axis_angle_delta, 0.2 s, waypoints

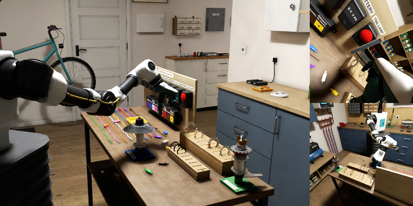R 621 -440 171, -26 -18 -95, 64 -77 -3, 54, tips 15 0 125, 15 93 126, 6 44 74, -10 40 66, -21 39 59. Base. Camera -752 -785 581, 93 28 -25, 29 -96 1

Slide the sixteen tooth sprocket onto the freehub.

position: 2.6 -3.6 -1.3; rotation: 0.62 -0.78 0.03 18.2; gripper: 5.4; thumb: 0.0 0.0 0.0; index: 0.0 0.0 0.0; middle: 0.0 0.0 0.0; ring: 0.0 0.0 0.0; little: 0.0 0.0 -0.1
